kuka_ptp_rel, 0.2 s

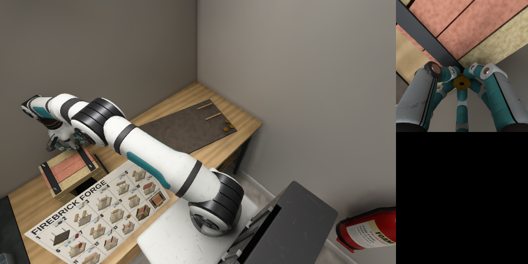R joints -18 63 50 0 67 22, 748 222 179, 0 0 -100, 100 -7 0, 21, tips 0 -19 146, 17 -5 146, 11 15 146, -11 15 146, -17 -6 146. Torso joints 781. Base. Camera -2 137 899, 43 -43 -79, -70 -71 0

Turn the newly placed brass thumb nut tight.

PTP_REL {A1 -0.02, A2 0.12, A3 -0.21, A4 -0.03, A5 0.16, A6 22.79}
GRIP(6.0)
